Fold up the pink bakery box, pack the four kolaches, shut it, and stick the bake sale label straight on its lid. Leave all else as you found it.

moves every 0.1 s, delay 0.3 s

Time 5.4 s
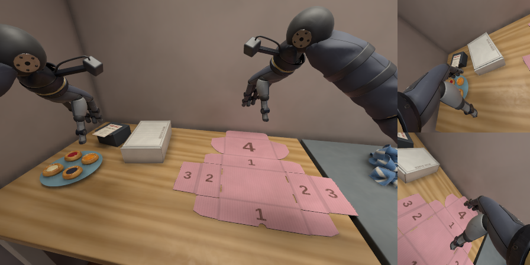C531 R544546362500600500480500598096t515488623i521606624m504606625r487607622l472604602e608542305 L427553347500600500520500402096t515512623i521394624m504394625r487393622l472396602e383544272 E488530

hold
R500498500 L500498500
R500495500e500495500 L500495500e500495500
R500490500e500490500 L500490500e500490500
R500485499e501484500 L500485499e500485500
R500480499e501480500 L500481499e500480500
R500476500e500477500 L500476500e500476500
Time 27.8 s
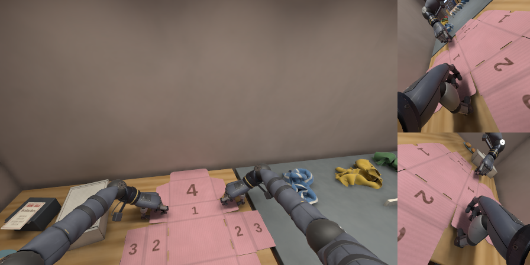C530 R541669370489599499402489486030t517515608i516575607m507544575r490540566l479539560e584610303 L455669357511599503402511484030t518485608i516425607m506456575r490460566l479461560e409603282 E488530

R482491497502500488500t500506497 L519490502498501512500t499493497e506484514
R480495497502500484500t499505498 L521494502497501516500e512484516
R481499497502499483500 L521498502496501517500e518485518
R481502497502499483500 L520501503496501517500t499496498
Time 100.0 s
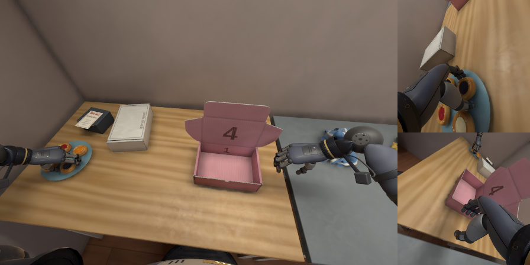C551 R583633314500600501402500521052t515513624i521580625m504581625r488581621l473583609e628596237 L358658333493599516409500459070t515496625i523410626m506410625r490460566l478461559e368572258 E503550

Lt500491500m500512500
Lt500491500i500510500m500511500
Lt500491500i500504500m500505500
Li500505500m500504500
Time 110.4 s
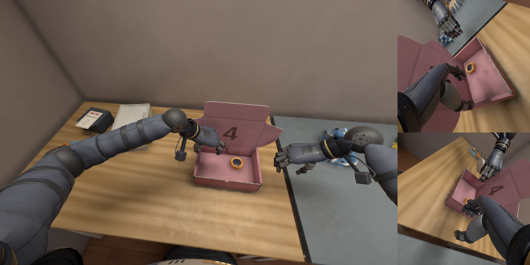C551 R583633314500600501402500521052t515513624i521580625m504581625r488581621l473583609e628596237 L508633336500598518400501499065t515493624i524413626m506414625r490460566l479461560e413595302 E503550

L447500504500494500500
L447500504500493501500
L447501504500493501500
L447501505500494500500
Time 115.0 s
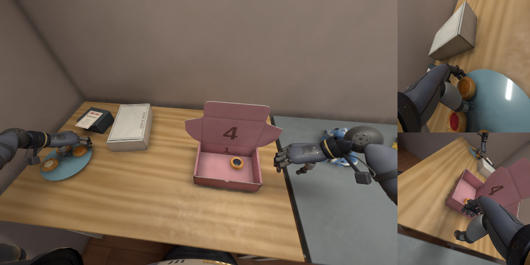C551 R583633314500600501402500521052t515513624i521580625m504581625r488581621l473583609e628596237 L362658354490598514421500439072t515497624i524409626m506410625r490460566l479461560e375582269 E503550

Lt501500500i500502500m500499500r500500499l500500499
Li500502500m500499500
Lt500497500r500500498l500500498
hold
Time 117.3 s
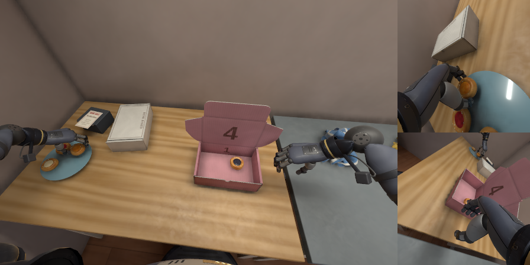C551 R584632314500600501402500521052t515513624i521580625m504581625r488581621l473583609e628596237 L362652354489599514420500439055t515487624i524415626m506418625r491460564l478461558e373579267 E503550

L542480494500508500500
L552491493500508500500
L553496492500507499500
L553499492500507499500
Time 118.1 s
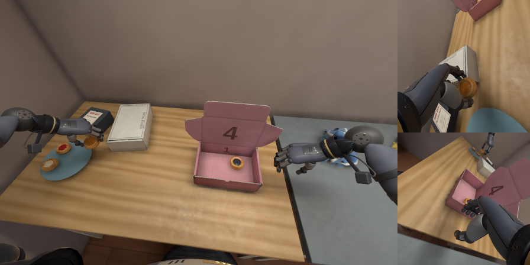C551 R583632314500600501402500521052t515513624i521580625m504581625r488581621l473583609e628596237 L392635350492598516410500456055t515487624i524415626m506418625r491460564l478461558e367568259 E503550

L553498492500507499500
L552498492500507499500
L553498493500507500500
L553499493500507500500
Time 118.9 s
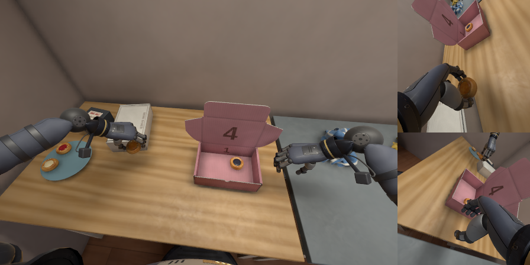C551 R583633314500600501402500521052t515513624i521580625m504581625r488581621l473583609e628596237 L438634343496598517403500477055t515487624i524415626m506418625r491460564l478461558e371574267 E503550

L553499494500507500500
L553499495500507499500
L553499497500507499500
L553499497500507500500
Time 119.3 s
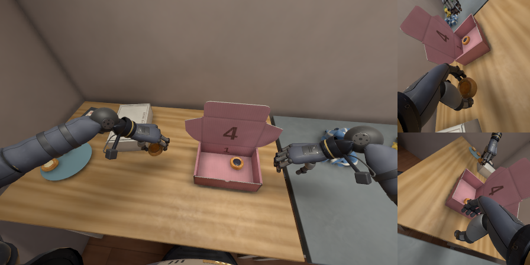C551 R584633314500600501402500521052t515513624i521580625m504581625r488581621l473583609e628596237 L458633340497598517401500486055t515487624i524415626m506418625r491460564l478461558e378581277 E503550

L554499498500507500500
L554500498500507500500
L553500499500507500500
L553502499501507499500
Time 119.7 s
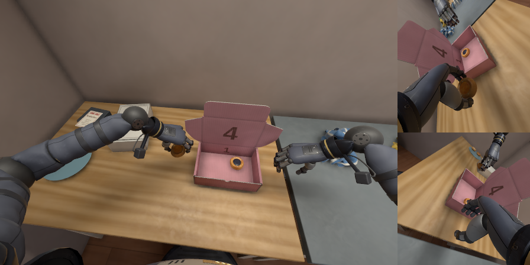C551 R584633314500600501402500521052t515513624i521580625m504581625r488581621l473583609e628596237 L484633338500599517400500498055t515487624i524415626m506418625r491460564l478461558e391588289 E503550

L551506500501507499500
L543519503500506500500
L532533507500504500500
L519542508
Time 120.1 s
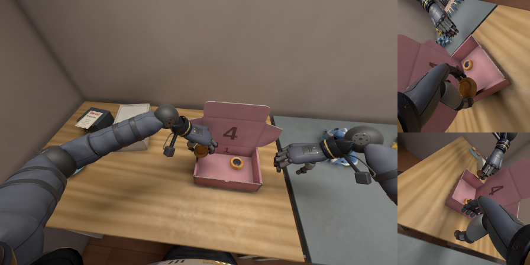C551 R583633314500600501402500521052t515513624i521580625m504581625r488581621l473583609e628596237 L508634337502598517400500509055t515487624i524415626m506418625r491460564l478461558e409593300 E503550

L508544508
L501538505e508511494
L499530501e504508495
L500519500
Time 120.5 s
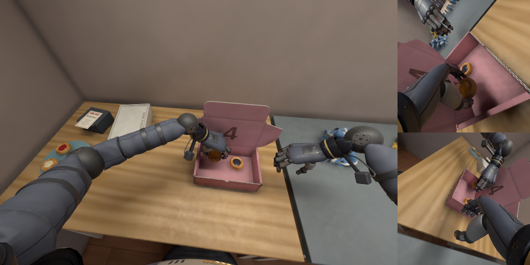C551 R583633314500600501402500521052t515513624i521580625m504581625r488581621l473583609e628596237 L519646340502599517401500514055t515487624i524415626m506418625r491460564l478461558e424599303 E503550

L500510500
L500503500
hold
hold
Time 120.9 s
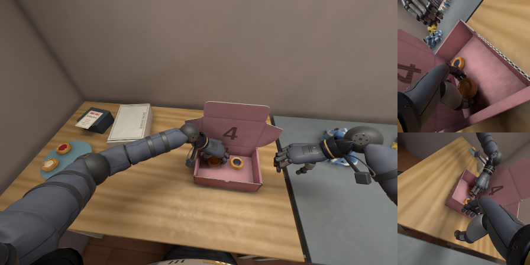C551 R583633314500600501402500521052t515513624i521580625m504581625r488581621l473583609e628596237 L520660341502598517401500514055t515487624i524415626m506418625r491460564l478461558e427603301 E503550

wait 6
Lt499500500m500499500
Lt500503500i500499500m500498500r500500501l500500501
Lt500505500i500498500m500496500r500500502l500500502
Lt500505500m500496500
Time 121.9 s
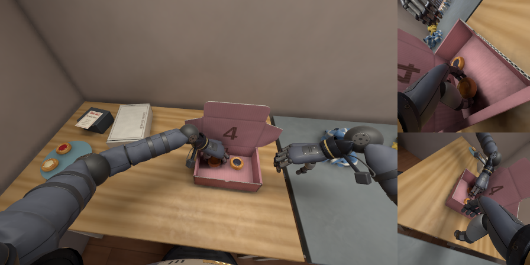C551 R583633314500600501402500521052t515513624i521580625m504581625r488581621l473583609e628596237 L520660341503598517401500514055t515487624i524416626m506418625r491460564l478461558e427603301 E503550

hold
hold
hold
L500499500
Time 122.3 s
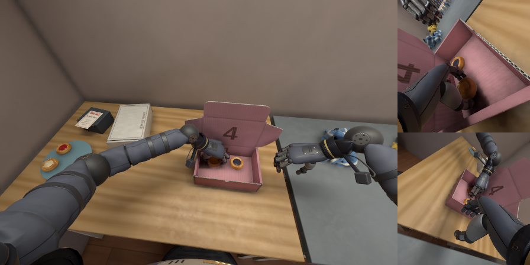C551 R583633314500600501402500521052t515513624i521580625m504581625r488581621l473583609e628596237 L520660341503598517401500514062t515492624i524414626m506415625r491460566l478461559e427603301 E503550

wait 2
L500494500
L500488500
L499478500
L498469498
L496460494
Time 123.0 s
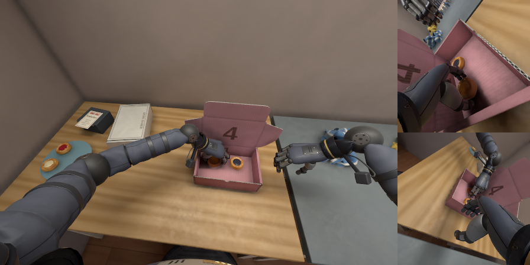C551 R583633314500600501402500521052t515513624i521580625m504581625r488581621l473583609e628596237 L520659341502598517401500514064t515493624i524414626m506413625r491460566l478461560e427603301 E503550

L491454491500499500500
L478460492500495500500
L464471494500490500500
L453485497499487500500
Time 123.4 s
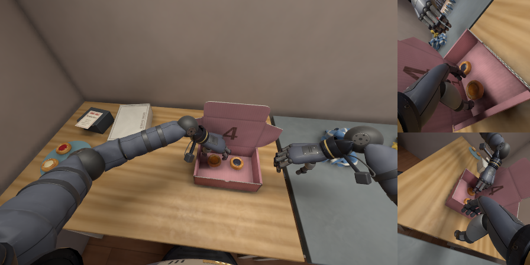C551 R583633314500600501402500521052t515513624i521580625m504581625r488581621l473583609e628596237 L519646340503598517401500514064t515493624i524414626m506413625r490460566l478461560e423599303 E503550

L448494499499485500500
L447499501499484501500
L448500501500484501500
L448500502500484500500e461486472
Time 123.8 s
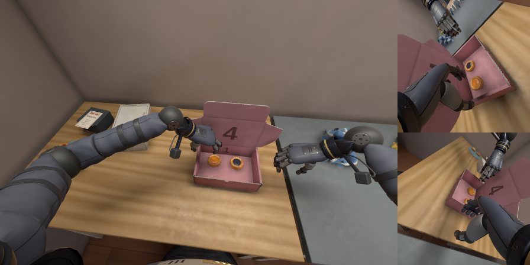C551 R583633314500600501402500521052t515513624i521580625m504581625r488581621l473583609e628596237 L505633338500598518400500501064t515493624i524414626m506413625r491460566l478461560e409594300 E503550

L448501502500484500500
L447501503500484500500
L447501503500484500500
L448500505500484500500
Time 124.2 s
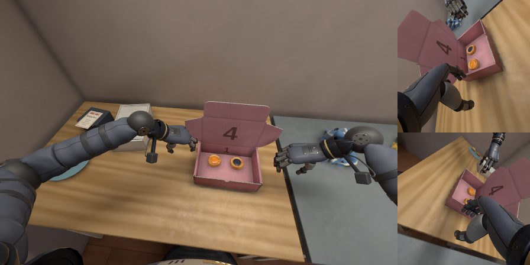C551 R583633314500600501402500521052t515513624i521580625m504581625r488581621l473583609e628596237 L482633338496598517403500477064t515493624i524414626m506413625r490460566l478461560e391590288 E503550

L448501506500484501500
L448501507499484501500
L448501508500484500500
L448501508500484500500
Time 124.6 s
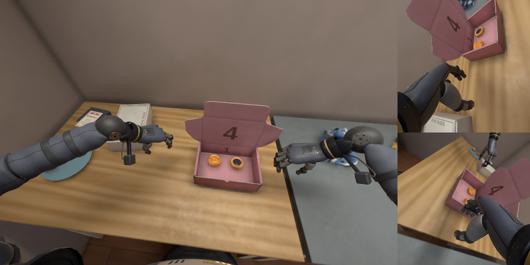C551 R584633314500600501402500521052t515513624i521580625m504581625r488581621l473583609e628596237 L460633340492598516411501454064t515493624i524414626m506413625r491460566l478461560e378583275 E503550

L448501508500484500500
L448501508500484500500
L448501508500484501500
L448501508500484501500
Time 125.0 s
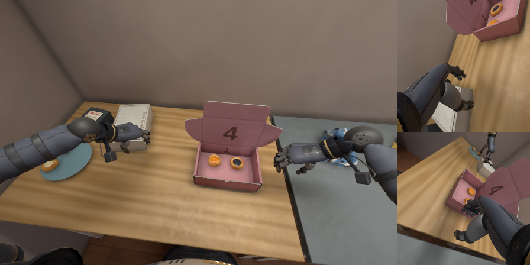C551 R583633314500600501402500521052t515513624i521580625m504581625r488581621l473583609e628596237 L440634343489598514423500437064t515493624i524414626m506413625r490460566l478461560e370574264 E503550

L448501508500484500500
L448502507500484500500
L447501507500483500500
L448501508500484501500
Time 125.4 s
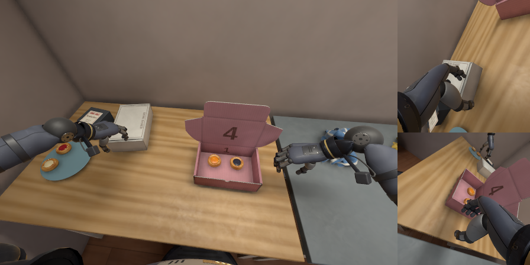C551 R583633314500600501402500521052t515513624i521580625m504581625r488581621l473583609e628596237 L414634347486598510442500418064t515493624i524414626m506413625r491460566l478461560e366567257 E503550

L448501508500484501500
L448501508500484500500
L447500508500484500500
L448501508500484501500
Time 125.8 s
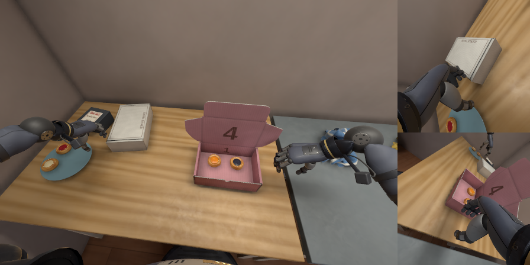C551 R584633314500600501402500521052t515513624i521580625m504581625r488581621l473583609e628596237 L394634350484599507462500408064t515493624i524414626m506413625r491460566l478461560e365562253 E503550

L448501508500484501500
L448501508500484500500
L448502508500483500500
L453507507500483501500e505510512
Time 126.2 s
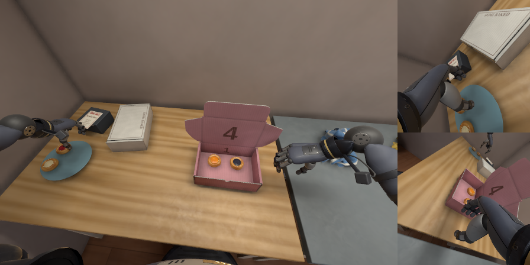C551 R584633314500600501402500521052t515513624i521580625m504581625r488581621l473583609e628596237 L369635353483599502487500401064t515493624i524414626m506413625r491460566l478461560e365562253 E503550

L461514506500484501500e506512515
L475520504500487501500
L490524502500490501500
L498520501501493501500
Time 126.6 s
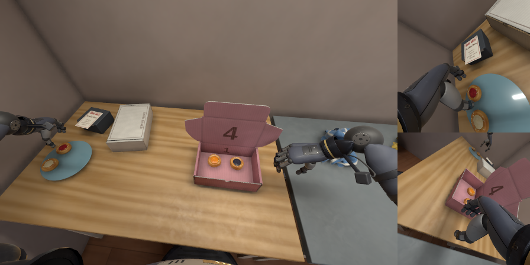C551 R584633314500600501402500521052t515513624i521580625m504581625r488581621l473583609e628596237 L347637357483599497512499401064t515493624i524414626m506413625r491460566l478461560e367567258 E503550

L500513500501496501500
L500506500
hold
hold
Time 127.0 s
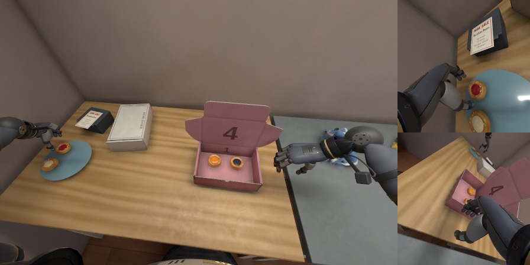C551 R584633314500600501402500521052t515513624i521580625m504581625r488581621l473583609e628596237 L341644358484599495527499404064t515493624i524414626m506413625r491460566l478461560e369572262 E503550

L501504499t500503500i500497500m500498500
L500508499500499500500t500504500i500496500m500496500
L500515499
L501519500
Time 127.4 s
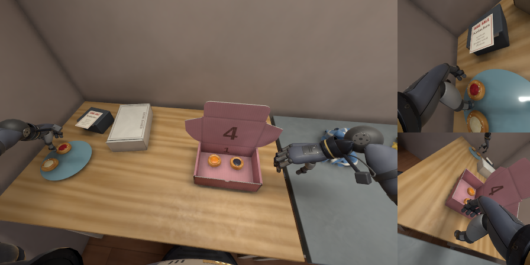C551 R584633314500600501402500521052t515513624i521580625m504581625r488581621l473583609e628596237 L340647358483598495529500404064t515493624i524414626m506413625r491460566l478461560e369573263 E503550

L501520500
L500516500
L500511500
L500506500
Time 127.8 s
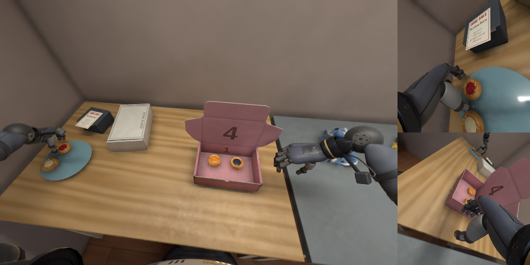C551 R583633314500600501402500521052t515513624i521580625m504581625r488581621l473583609e628596237 L340651358483598495530500405071t515496624i524410626m506410625r491460566l478461560e370576264 E503550

hold
hold
hold
Lt500492500i500507500m500508500
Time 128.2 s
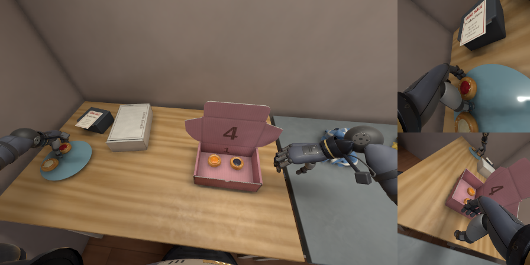C551 R584633314500600501402500521052t515513624i521580625m504581625r488581621l473583609e628596237 L341658358483598495530500405072t515497624i524410626m506410625r491460566l478461560e372578265 E503550

Lt500488500i500511500m500512500
Lt500488500i500499500m500512500
Lt500499500i500499500m500501500
Lt500500499i500501500m500500499r500500499l501500499
hold
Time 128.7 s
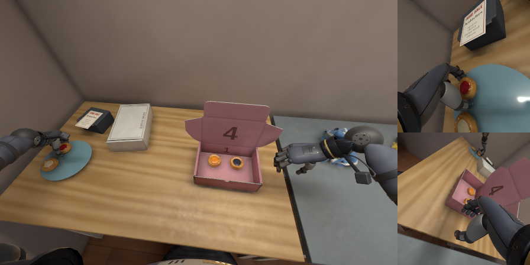C551 R583633314500600501402500521052t515513624i521580625m504581625r488581621l473583609e628596237 L341658358483598495530500405056t515488625i524416626m506418625r490460566l478461560e372579265 E503550

Lt500499500i500503500m500501500r500500498
Ll500500499
Lm500501500
Li500502500
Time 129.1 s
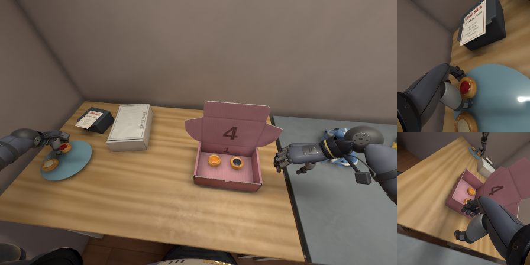C551 R583633314500600501402500521052t515513624i521580625m504581625r488581621l473583609e628596237 L341658358483598495530500405056t515488624i524414626m506419625r491460565l479461559e372578265 E503550

hold
L500498499
L500494499
L500485500
L500474501
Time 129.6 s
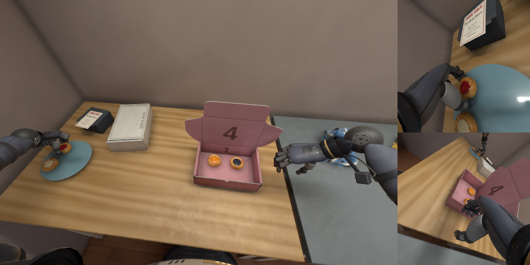C551 R583633314500600501402500521052t515513624i521580625m504581625r488581621l473583609e628596237 L341658358483598495530500405055t515488624i524415626m506419625r491460564l479461558e372578265 E503550

L502464500499504499500
L505457499499509499500
L516460497500513500500
L534473494500515500500
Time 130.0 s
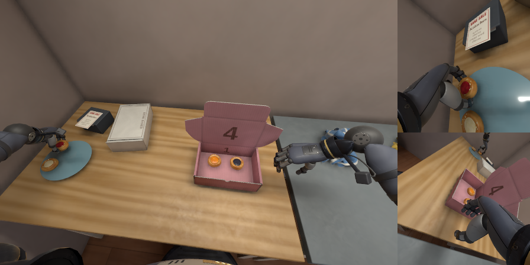C551 R584633314500600501402500521052t515513624i521580625m504581625r488581621l473583609e628596237 L341650358483598495529500404055t515488624i524416626m506420625r491460564l479461558e370575263 E503550

L548487492500516500500
L553494492500515499500
L554498492500514499500
L554500492500514500500
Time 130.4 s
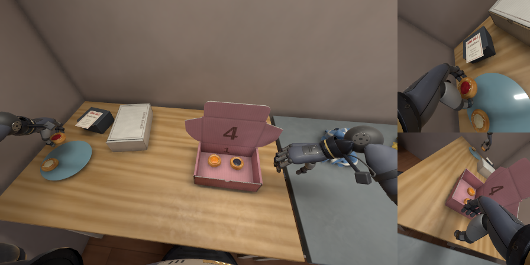C551 R584633314500600501402500521052t515513624i521580625m504581625r488581621l473583609e628596237 L348636356482598497513500401055t515488624i524416626m506420625r491460564l479461558e366566257 E503550

L554500492500515500500
L553499492499515499500
L553499492499514499500
L554499493500514499500
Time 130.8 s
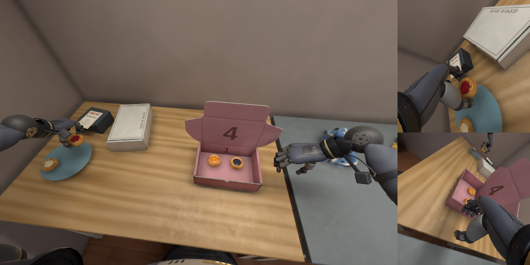C551 R584633314500600501402500521052t515513624i521580625m504581625r488581621l473583609e628596237 L374635352482598502488500401055t515488624i524416626m506420625r491460564l479461558e365562253 E503550

L554499492500514499500
L554499492500515500500
L553498492500515500500e504510511
L553498492500514499500e505511513
